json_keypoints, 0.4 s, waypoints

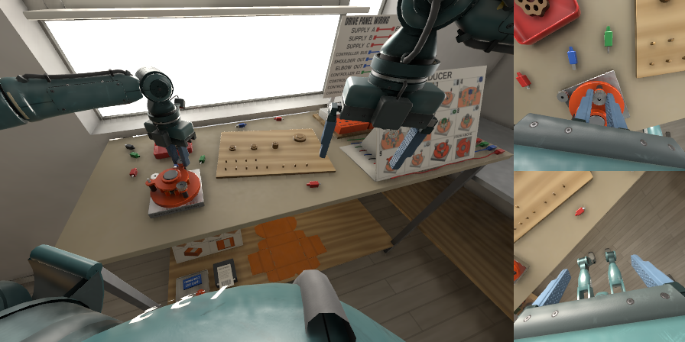R 408 -86 219, 0 0 -100, 0 -100 0, 110. L 450 339 81, -1 1 -100, -7 -100 -1, 23. Base. Camera 109 21 424, 71 19 -68, 26 -97 0
{"right": {"points": [407.6, -85.8, 339.3, 407.6, -20.8, 219.3, 407.6, -150.8, 219.2]}, "left": {"points": [450.6, 338.6, 200.7, 448.6, 317.8, 80.6, 451.4, 360.8, 80.9]}, "base": [0.0, 0.0, 0.000]}

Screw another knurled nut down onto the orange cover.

{"left": {"points": [451.2, 338.7, 201.5, 446.7, 310.6, 81.3, 454.5, 368.2, 81.6]}, "base": [0.0, -0.2, 0.001]}
